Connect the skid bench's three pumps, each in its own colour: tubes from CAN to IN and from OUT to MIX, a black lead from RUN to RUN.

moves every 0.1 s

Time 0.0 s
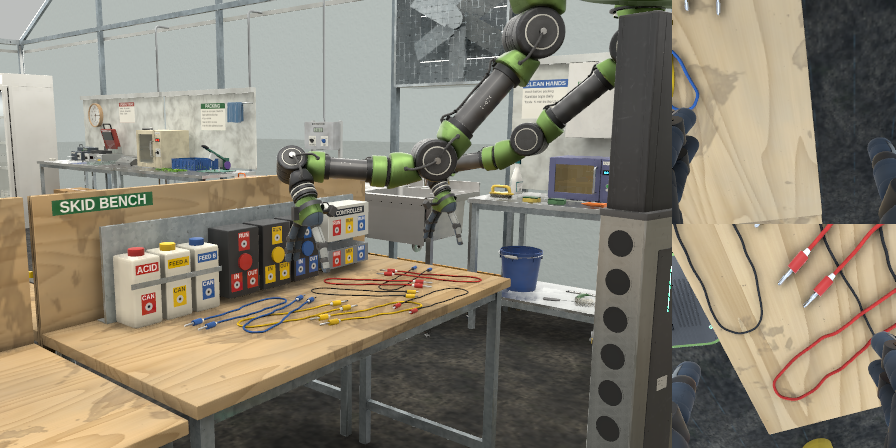C509 R590593771500600500443500582126t500425646i512574647m488574647e650511742 L482580622500600500557500418126t500575645i512426647m488426647e559521640

R502499499 L502499500
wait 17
R502499502500500501500t500501500i500499500m500499500
R501502511501499506500t500509500i500491500m500491500
R500506524502497513500t500512500i500488500m500488500
R502510541504493521500t500511500i500489500m500489500
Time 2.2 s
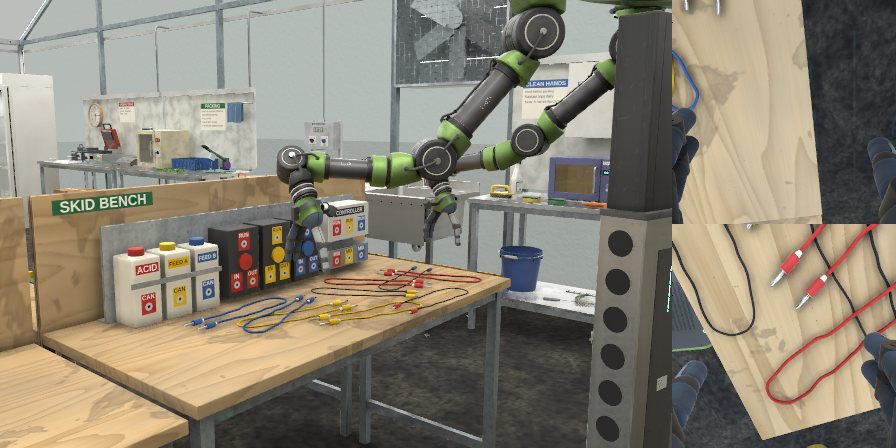C509 R589594775494600501442496581116t500433646i512566647m488566647e652513743 L482580622500600500557500418126t500575645i512426647m488426647e559521640

R505512556505490527500t500510499i500490499m500490499 L502498500
R512511564508487529500t500511500i500489500m500489500
R518507566511485529500t500511500i500489500m500489500
R526504564514483526500t500512500i500488500m500488500
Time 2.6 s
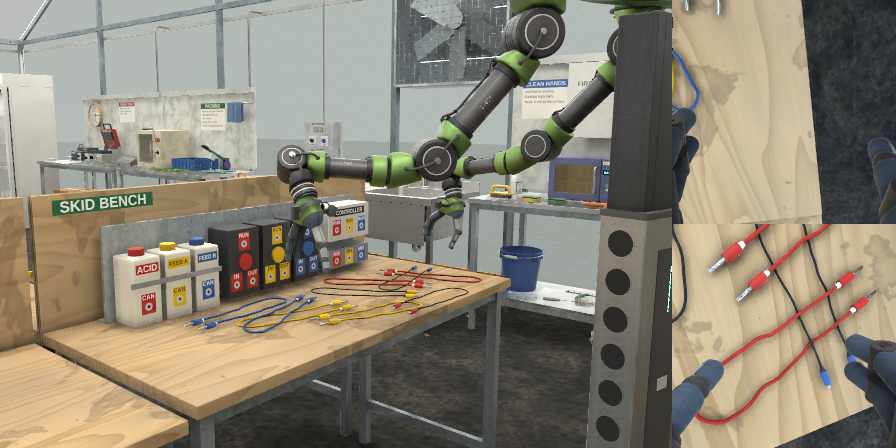C509 R591598796461592505437469571090t500446646i512553647m488553647e663517749 L482580622500600500557500418126t500575645i512426647m488426647e559521640

R532501562516481524500t500511497i500489496m500489496
R540500557518480521500t500511493i500489492m500489492
R546499552519480518500t500512487i500487486m500487486
R552499547521480514500t500512486i500488487m500488487
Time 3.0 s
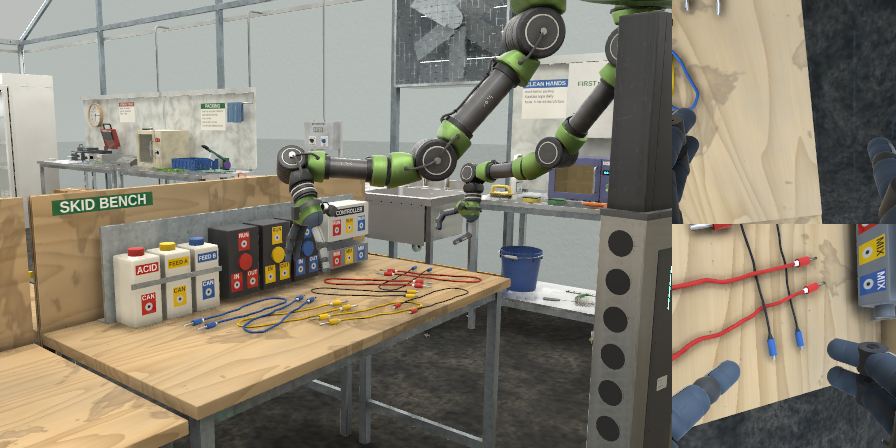C509 R603598817436576510435440546060t500460639i512538639m488538639e676523752 L482580622500600500557500418126t500575645i512426647m488426647e559521640

R556499542522479511500t500511490i500489491m500489491
R561500536522479507500t500511495i500490496m500490496
R564501531521479504500t500505499i500498499m500498499
R566502525521480501500t500509496i500494498m500494498
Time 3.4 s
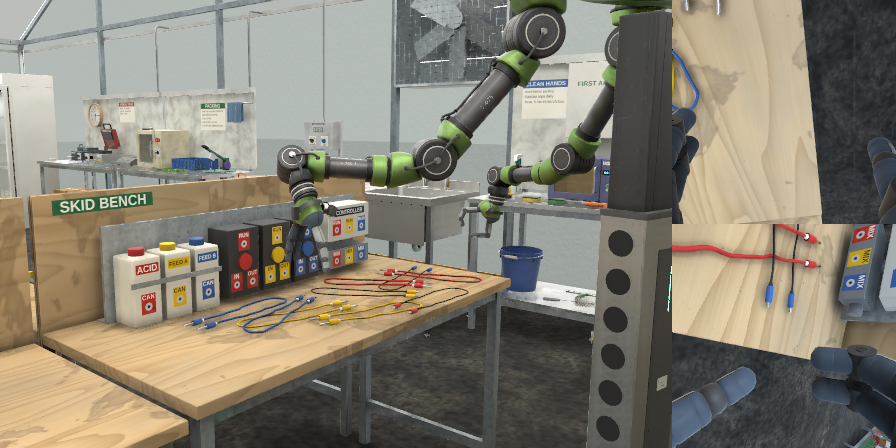C509 R623598832426566510435425511036t500473630i512526631m488526631e688527751 L483580622500600500557500418126t500575645i512426647m488426647e559521640

R567504520520480499500t500503500i500497500m500497500
R568505515519481496500t500508496i500494498m500494498
R568505512518482494500t500517491i500486495m500486495
R569507508517482492500t500503500i500498500m500498500
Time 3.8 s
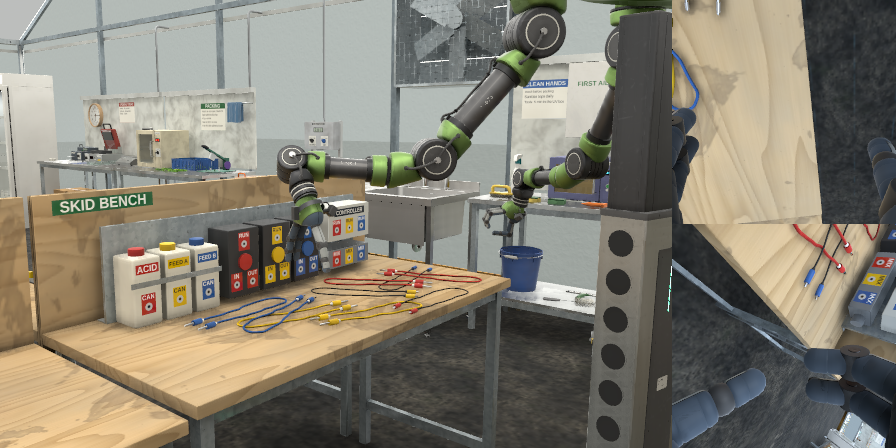C509 R647600838426566507434428478020t500482626i512520628m488520628e698531748 L482580622500600500557500418126t500575645i512426647m488426647e559521640

R569507505517483491500t500495504i500502502m500502502
R569508502515483489500
R569509499514484488500
R569508497512485486500
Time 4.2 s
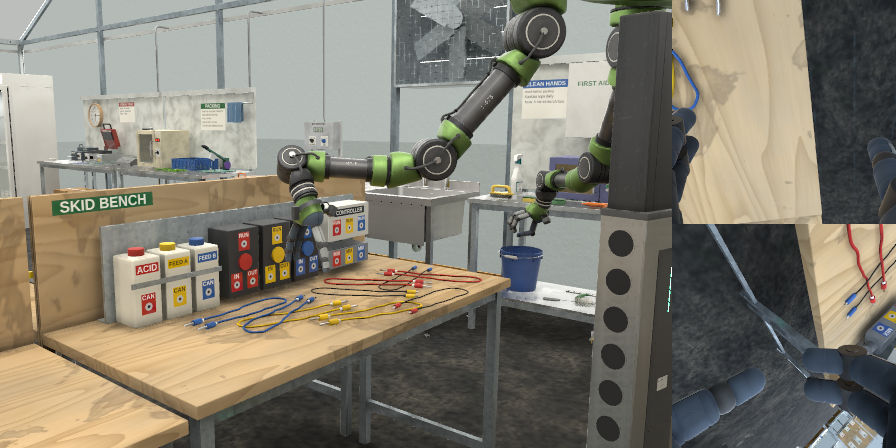C509 R671603839433574506434443451026t500478629i512521630m488521630e705534743 L483580622500600500557500418126t500575645i512426647m488426647e559521640

R569509493511486485500
R568508492510486485500
R568508489509486484500
R567507488508486483500
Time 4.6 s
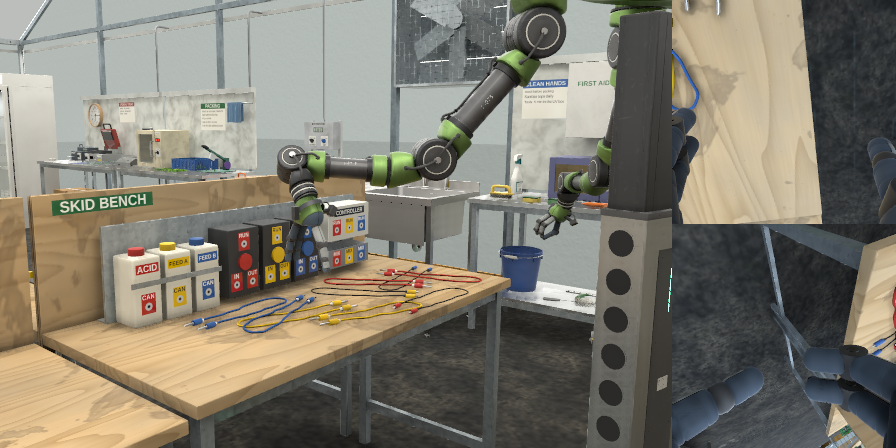C509 R696606837446584505435463433027t500477629i512521630m488521630e710536737 L483580622500600500557500418126t500575645i512426647m488426647e559521640

R567507485507487482500
R567506483505488482500
R565505481504488482500
R561503481503489483500
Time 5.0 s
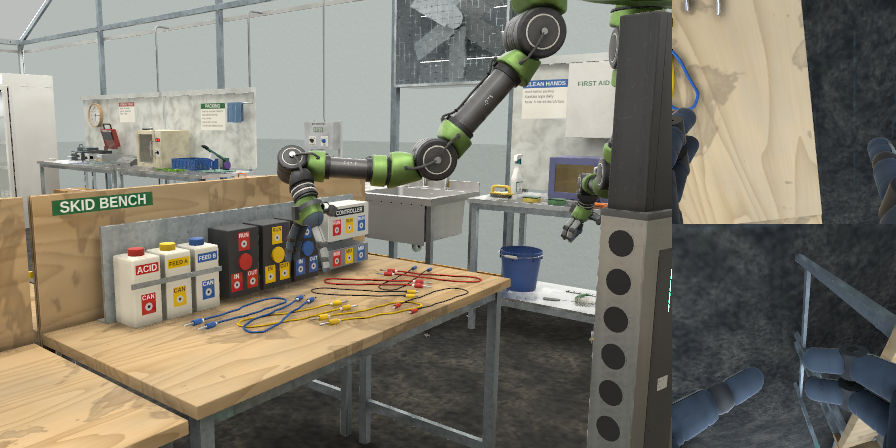C509 R720608831465594504441482421027t500477629i512521630m488521630e714538731 L483580622500600500557500418126t500575645i512426647m488426647e559521640

R555503480501490484500
R546502481500492486500
R536502483499494489500
R522501489
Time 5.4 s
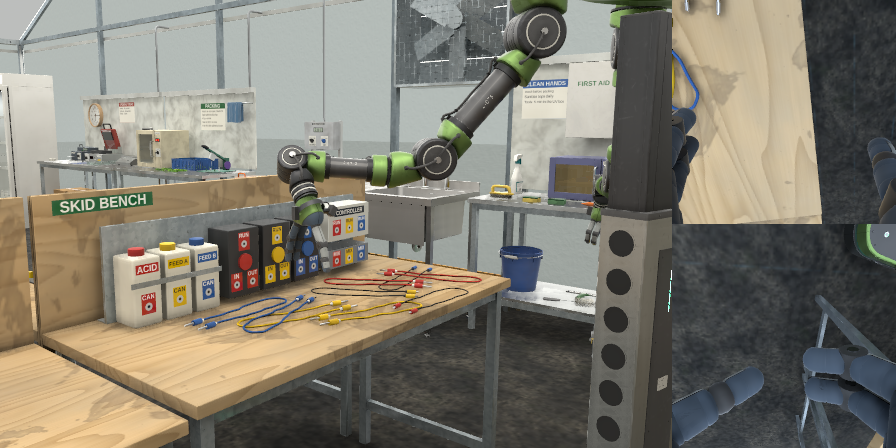C509 R737610824481598502447492415027t500477629i512521630m488521630e715539727 L483580622500600500557500418126t500575645i512426647m488426647e559521640

R510500495
hold
hold
hold
B502503501
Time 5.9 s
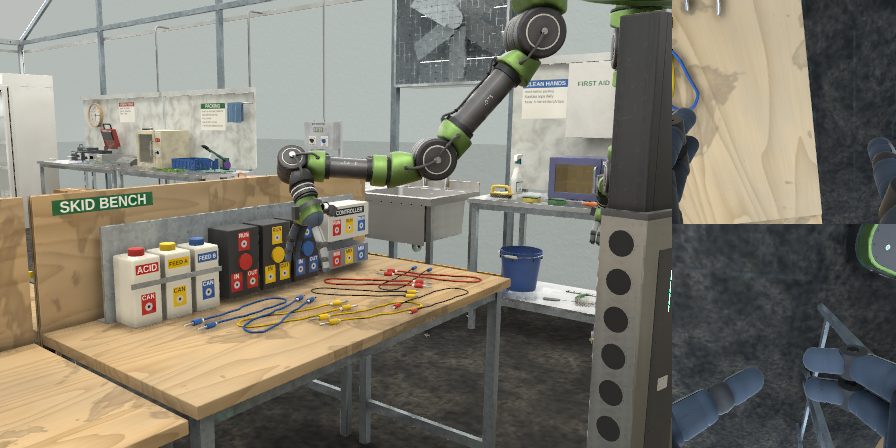C509 R740610823483599502448493415027t500477629i512521630m488521630e715539726 L483580622500600500557500418126t500575645i512426647m488426647e559521640

B505509502
L500500499 B510515504
R498499499500500499500 B514522506
R497498499 B517528507
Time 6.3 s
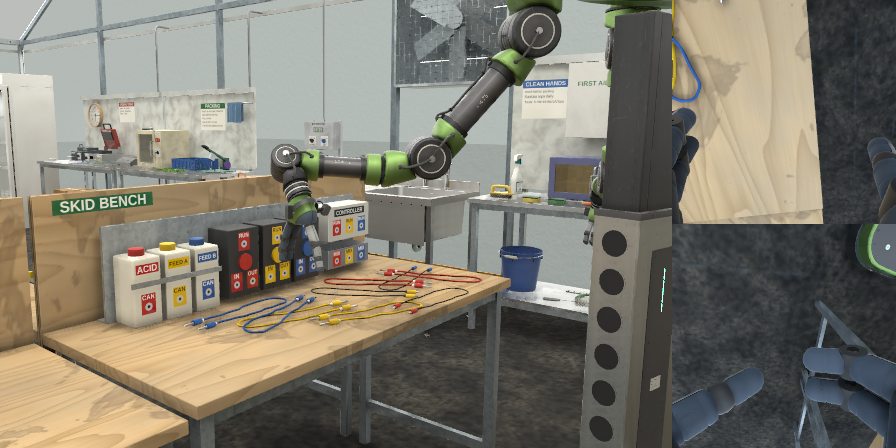C509 R732610824483599501449492414027t500477629i512521630m488521630e707539726 L477579619500600500558500418126t500575645i512426647m488426647e552521639

B520534508
B524538510
B527543512
B529547513
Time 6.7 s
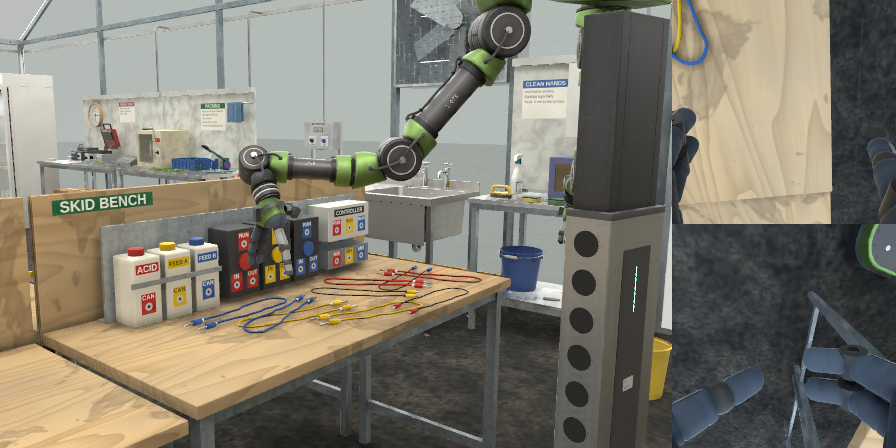C509 R707610824484599501452493413027t500477629i512521630m488521630e686539726 L459580612500600500560500420126t500575645i512426647m488426647e534521634

B531552513
B533555514
B535558515
B536560516
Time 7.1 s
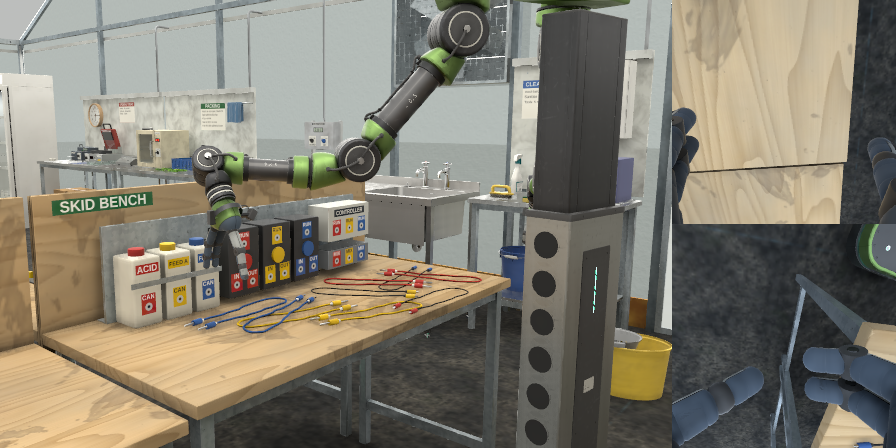C509 R673610824484599500455493411027t500477629i512521630m488521630e656539725 L433580602500600500563500423126t500575645i512426647m488426647e508521626

B537561516
B538562516
B538562516
B538562516
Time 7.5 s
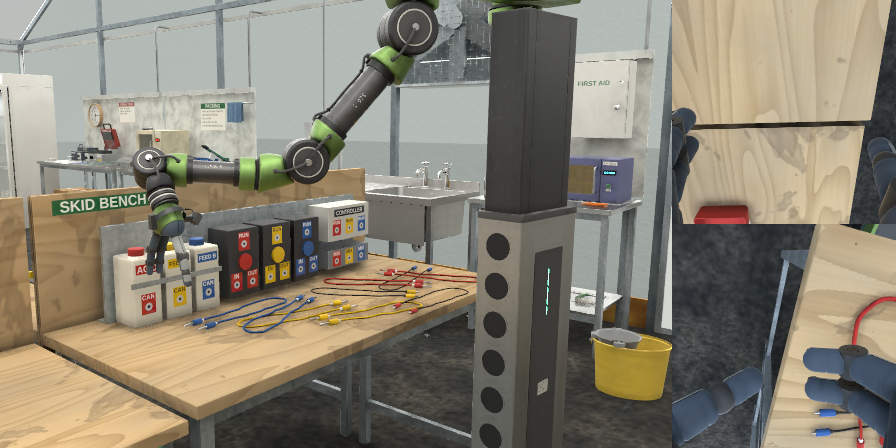C509 R634610821484599499460493409027t500477629i512521630m488521630e622539721 L405580588500600500567500426126t500575645i512426647m488426647e478521616

B537560516
B536559515
B534556515
B532553514
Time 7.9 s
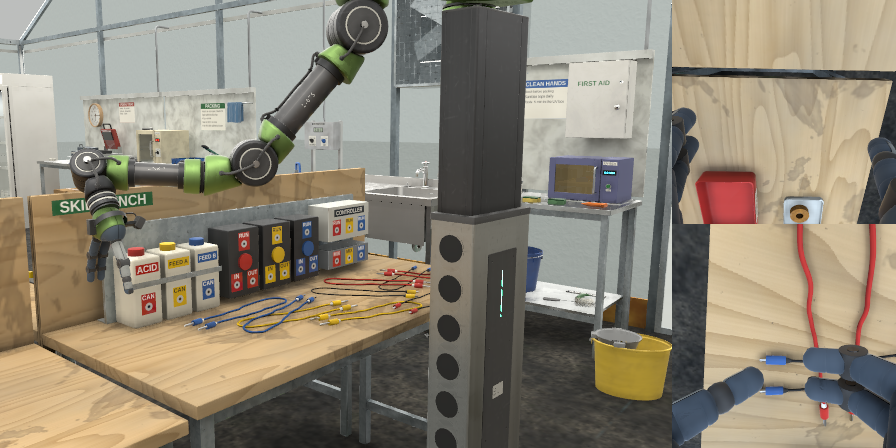C509 R596609817484599499464493407027t500477629i512521630m488521630e589539717 L378580573500600500570500429126t500575645i512426647m488426647e451521605

B530549513
B527545512
B525540511
B522535509
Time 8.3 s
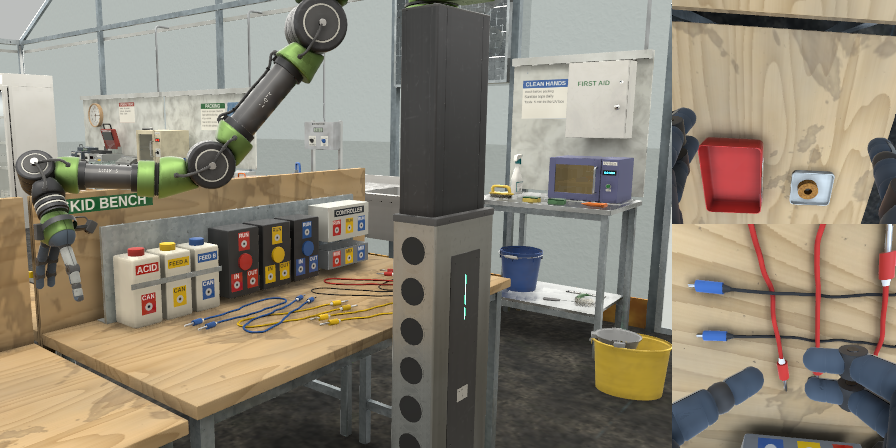C509 R567609813484599498467493406027t500477629i512521630m488521630e564539712 L359580561500600500573500432126t500575645i512426647m488426647e430521595

B518530507
B514524506
B511518505
B508512503
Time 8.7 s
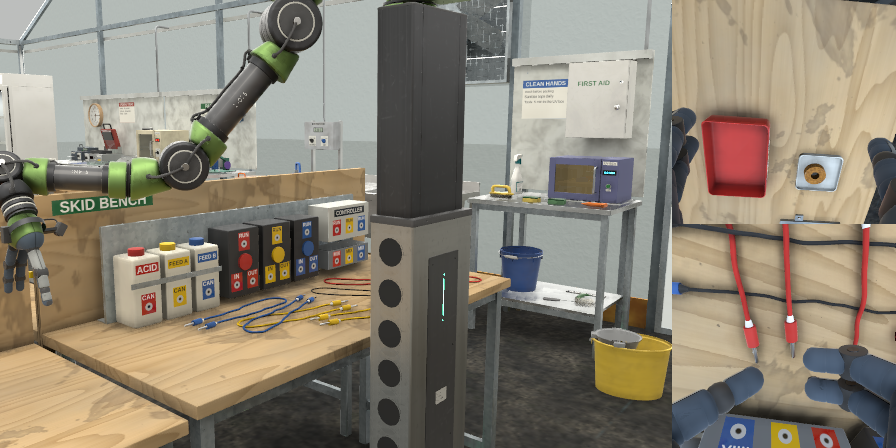C509 R552609810484599498469493405027t500477629i512521630m488521630e550539709 L348580554500600500574500433126t500575645i512426647m488426647e419521590

hold
hold
hold
hold
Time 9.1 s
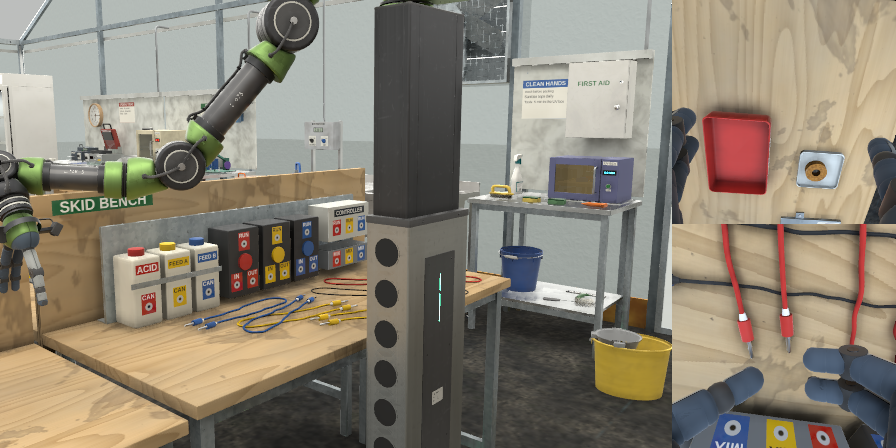C509 R550610810484599498469493405027t500477629i512521630m488521630e549539709 L347580554500600500574500433126t500575645i512426647m488426647e417521589

hold
hold
R498510497500500499500
R498522495500500498500
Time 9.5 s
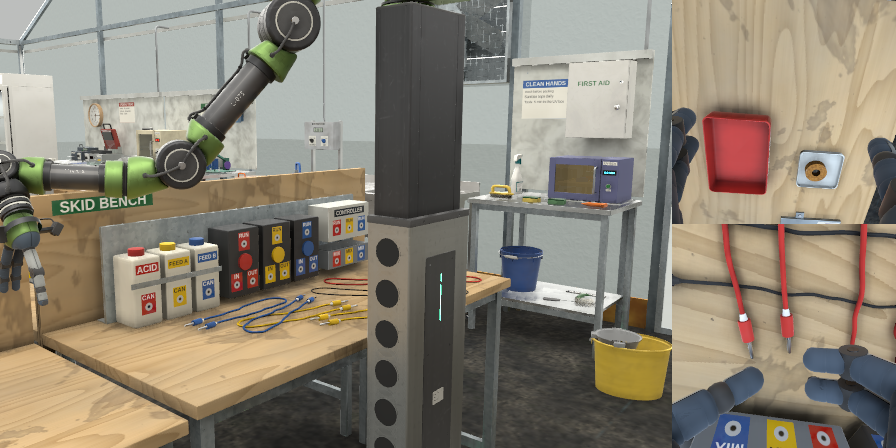C509 R550610809484599498469493405027t500477629i512521630m488521630e549539709 L347580554500600500574500433126t500575645i512426647m488426647e417521589

R498537493499500498500
R497544494499500498500
R498544495499500498500
R499538497
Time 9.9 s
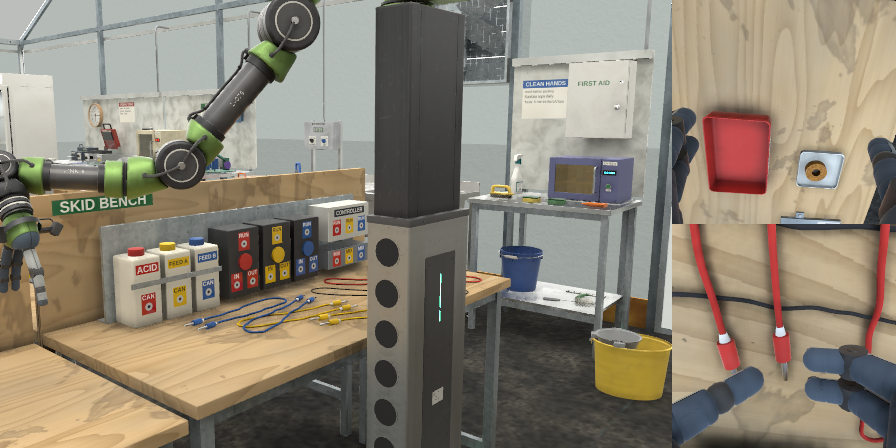C509 R549624807487599496469493405027t500477629i512521630m488521630e548539711 L347580553500600500574500433126t500575645i512426647m488426647e417521589

R500527498
R500517499
R501508500
hold
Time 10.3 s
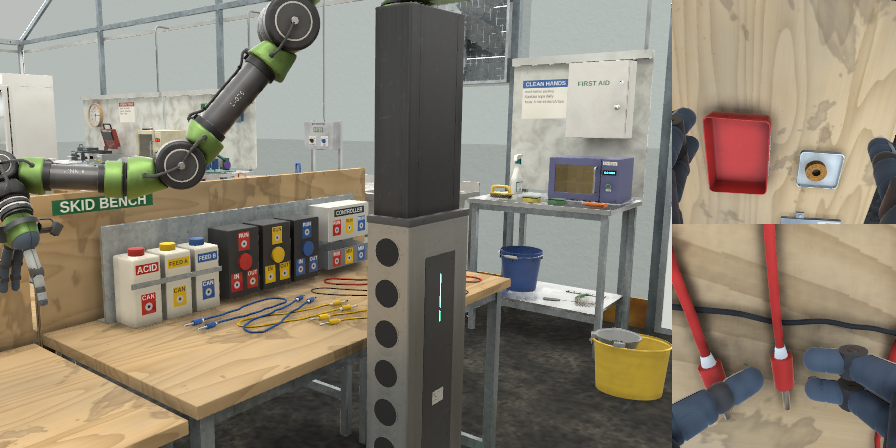C509 R548632807488599496469493405027t500477629i512521630m488521630e548538715 L347580554500600500574500433126t500575645i512426647m488426647e417521589

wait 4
R502500500
hold
hold
hold
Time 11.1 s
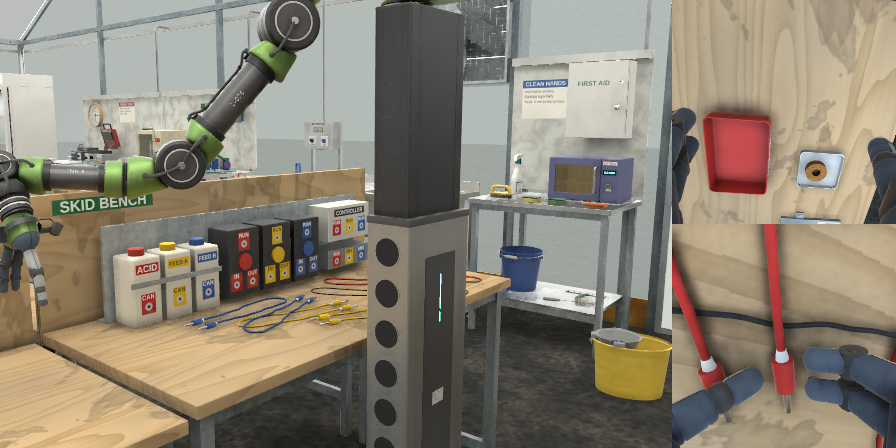C509 R549632807488599497469493405027t500477629i512521630m488521630e548538715 L347580554500600500574500433126t500575645i512426647m488426647e417521589

hold
R502502499
R502504499501501500500
R502506500
R501506500
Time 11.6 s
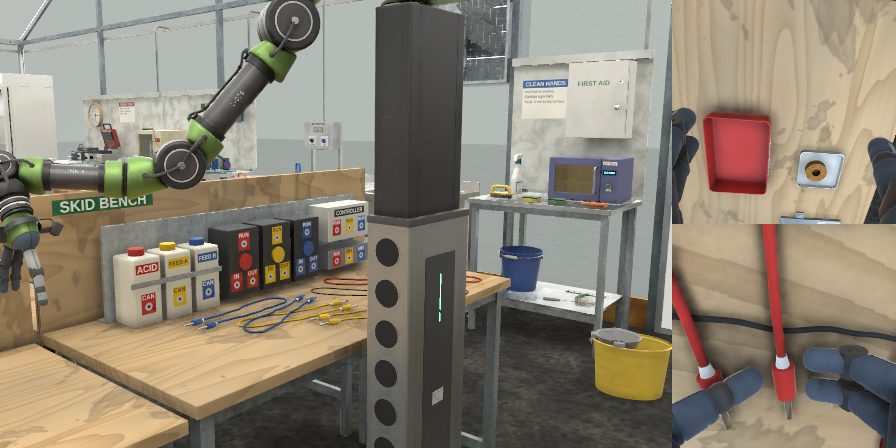C509 R549634807488599497468494405027t500477629i512521630m488521630e548538715 L347580554500600500574500433126t500575645i512426647m488426647e417521589

R501506500
R501506500
R501506499
R501499499
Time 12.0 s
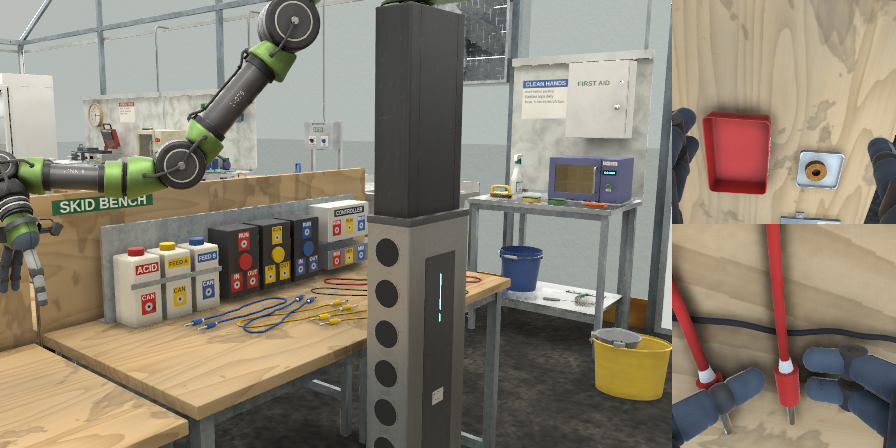C509 R549635807488599498468494405026t500479628i512521630m488521630e548537716 L347580553500600500574500433126t500575645i512426647m488426647e417521589

hold
hold
Rt500499501
hold
hold
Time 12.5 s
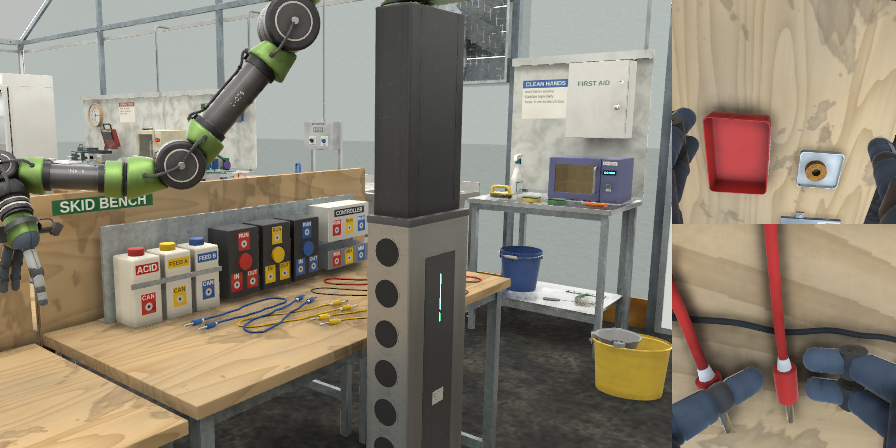C509 R549635807488599498468494405027t500477629i512521630m488521630e548537716 L347580554500600500574500433126t500575645i512426647m488426647e417521589

R502501499t500505500i500495500m500495500
R502502499
R502504499t500505500
R501506499t500505500i500495500m500495500
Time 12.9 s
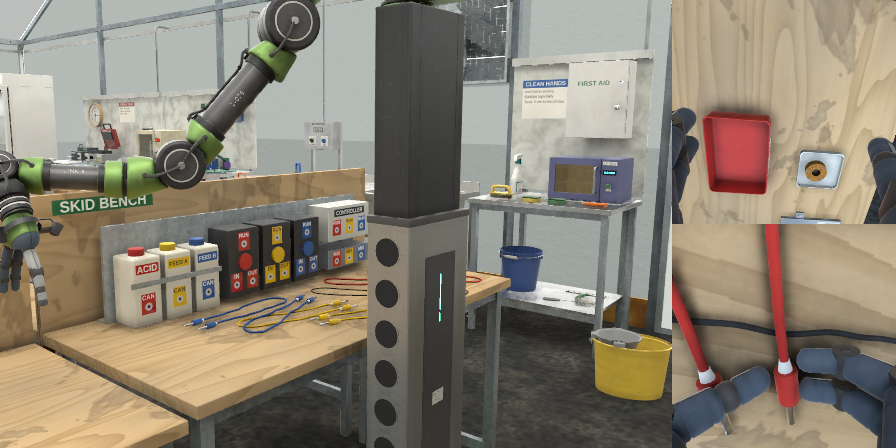C509 R550635807488599498468494405017t500482629i512517630m488517630e548537716 L347580553500600500574500433126t500575645i512426647m488426647e417521589

Rt500504500i500495500m500495500
Rt500504501i500495500m500495500
Rt500499501i500495500m500501500
Ri500495500m500501500
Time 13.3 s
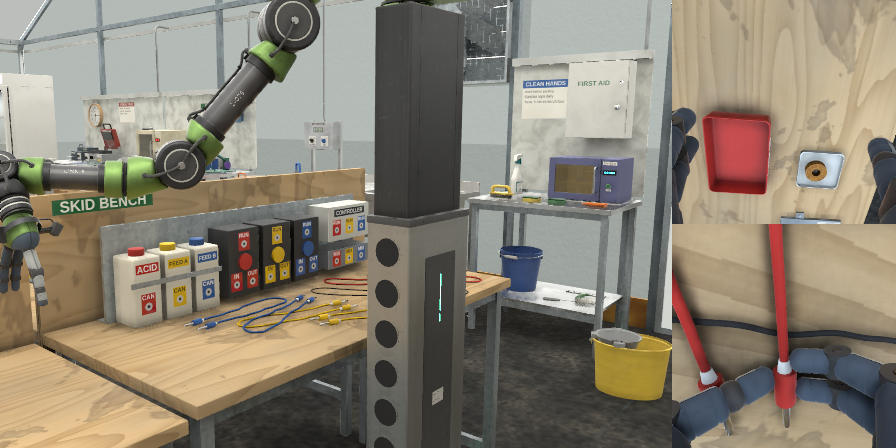C509 R550635807488599498468494405011t500485628i512512631m488515631e548537716 L347580553500600500574500433126t500575645i512426647m488426647e417521589

Rt500502500i500498499m500497499
Rt500508496i500494496m500491496
Rt500514492i500490494m500487494
Rt500515491i500489493m500487493
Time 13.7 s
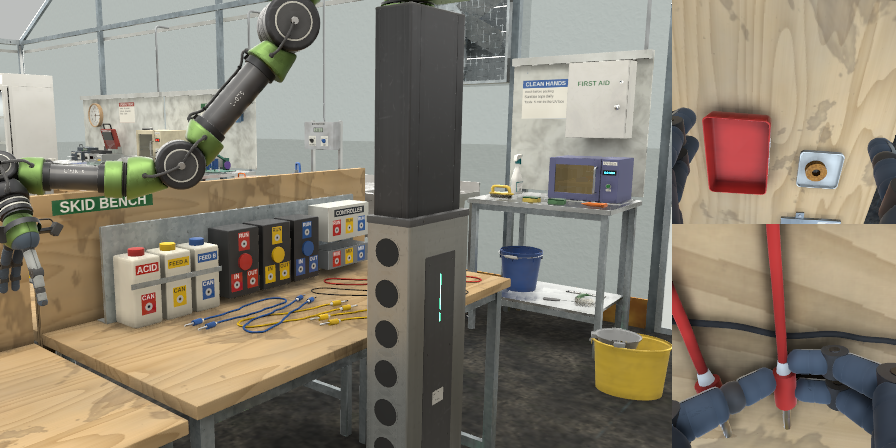C509 R549636807488599498468494405008t500487627i512510630m488513630e548537716 L347580553500600500574500433126t500575645i512426647m488426647e417521589

hold
hold
R501494499
R502483499
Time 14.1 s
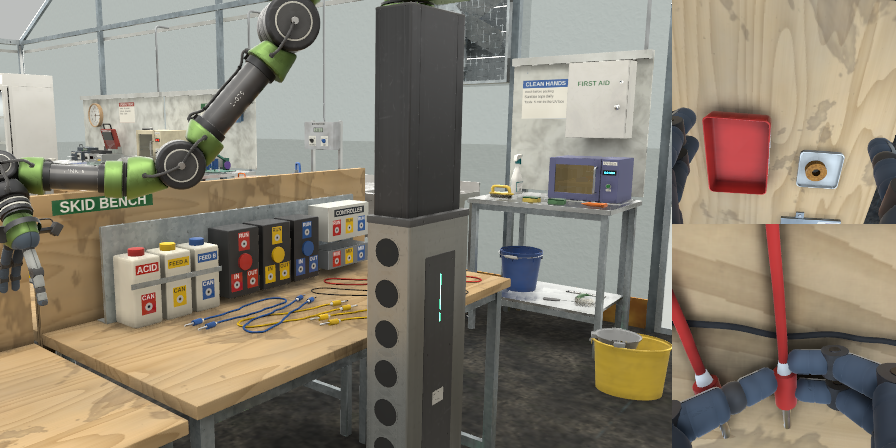C509 R549635807488599497468494405007t500488627i512510629m488513630e548537716 L347580554500600500574500433126t500575645i512426647m488426647e417521589

R505466499
R510452497
R517446494500503500500
R525446491500507500500
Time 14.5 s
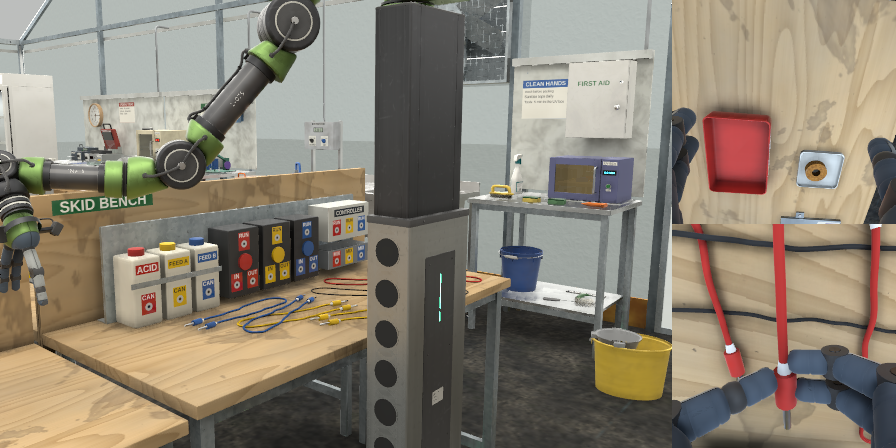C509 R553618806488599498466494406007t500488627i512510630m488513630e549539708 L347580553500600500574500433126t500575645i512426647m488426647e417521589

R532450489500511501500
R537454488500515501500
R540457487501517501500
R542459485501519501500
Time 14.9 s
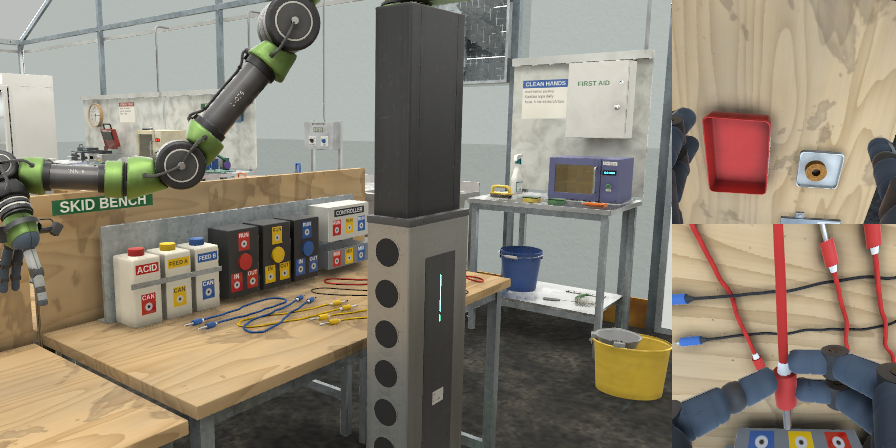C509 R566602801487599502450495414007t500488627i512510630m488513630e550541701 L347580554500600500574500433126t500575645i512426647m488426647e417521589

R543460485501521501500
R545461484501523501500
R545463484502525500500
R546463484502526500500
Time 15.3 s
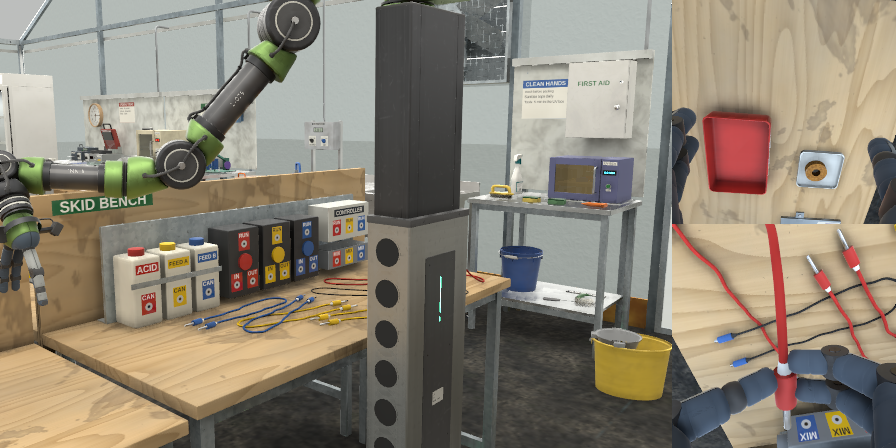C509 R581588796487599508427496431007t500488627i512510630m488513630e550541698 L347580553500600500574500433126t500575645i512426647m488426647e417521589

R545464484502526500500
R546463484502527500500
R546463484502528500500
R546463484502529500500
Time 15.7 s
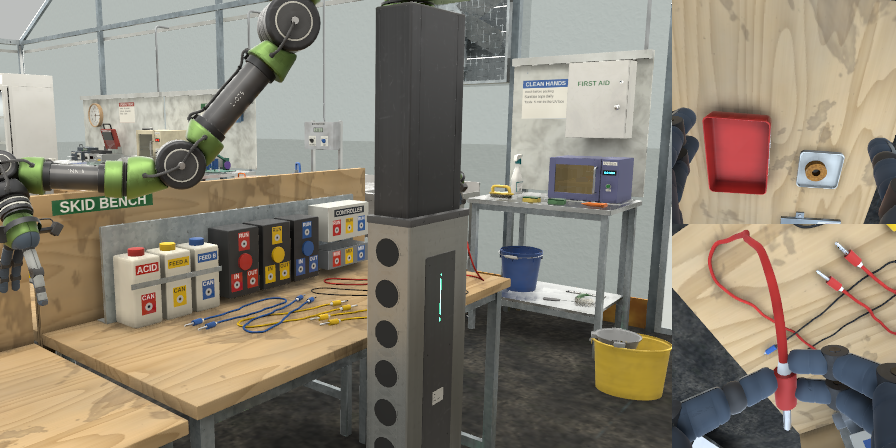C509 R597575790490598515409497459007t500488627i512510630m488513630e552541698 L347580554500600500574500433126t500575645i512426647m488426647e417521589

R546463484502529500500
R545464484501529499500
R545463484501529499500
R545464484502529499500
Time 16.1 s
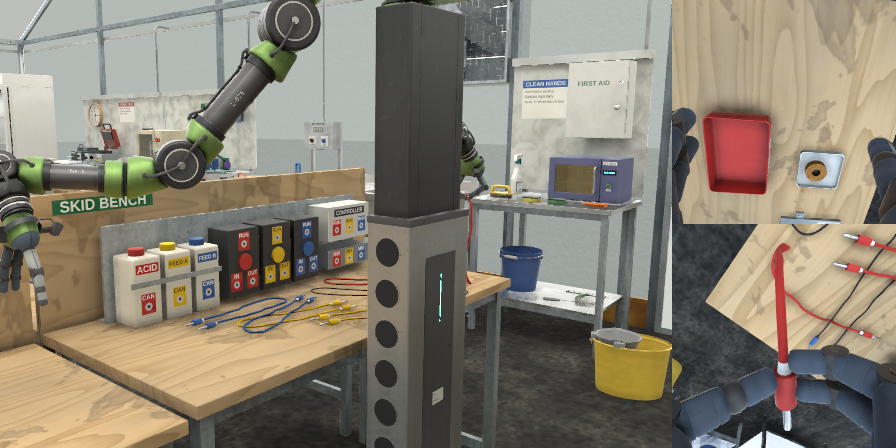C509 R613562785497598520400498494007t500488627i512511630m488513630e556540703 L347580554500600500574500433126t500575645i512426647m488426647e417521589

R545463484502528498500
R545463484501528498500
R545463484501528498500
R545463484501527498500
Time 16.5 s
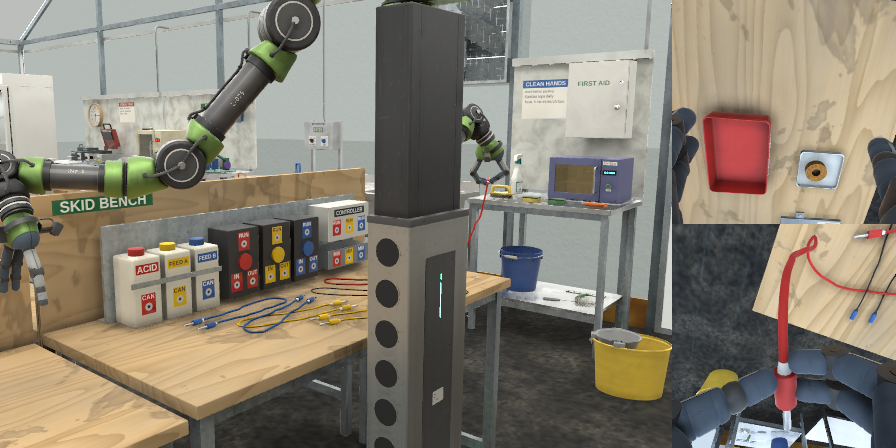C509 R629548779506597522404500528007t500488627i512511630m488513630e564537711 L347580554500600500574500433126t500575645i512426647m488426647e417521589

R545463484501526498500
R545463484501525498500
R546463484501524498500
R546463484500523498500
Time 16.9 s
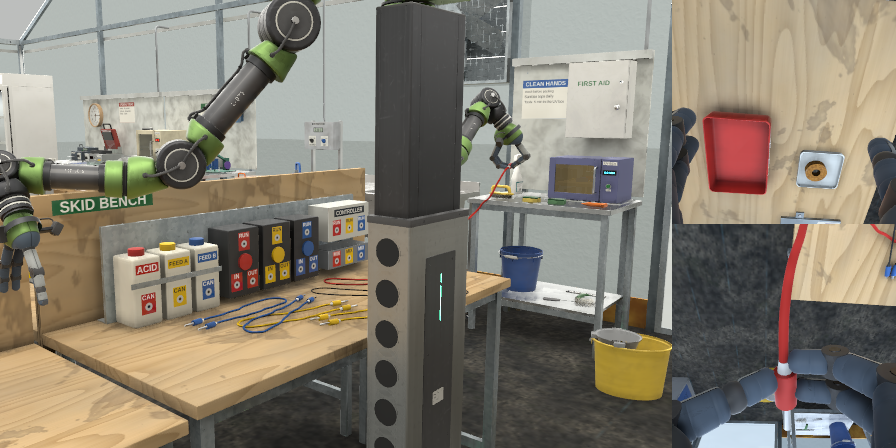C509 R645535774515597521417501556007t500488627i512511630m488513630e574532719 L347580554500600500574500433126t500575645i512426647m488426647e417521589

R545463484500521499500
R544464485500519499500
R541467486500516499500
R536471487500513498500
